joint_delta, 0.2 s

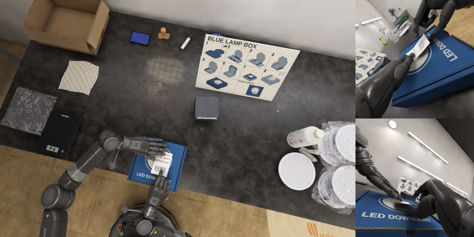R joints 38 16 -65 116 -58 -84 85, 524 -36 96, 87 0 -49, 46 -30 83, 11, tips 15 28 124, 15 64 125, 6 43 74, -10 40 66, -21 39 60. L joints 79 23 -64 60 103 -68 -58, 616 62 35, 4 -15 -99, -11 98 -15, 29, tips 55 -104 74, 26 -143 97, 5 -154 102, -18 -145 97, -40 -123 85. Torso joints 204. Base. Camera 564 -107 1113, 22 5 -97, 23 -97 0

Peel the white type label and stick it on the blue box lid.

R500500500500500500500499t499500500i500500500m500500500r500500500l500500499 L510508496520496496526498t500500500i501500500m496505505r500500500 B500500500
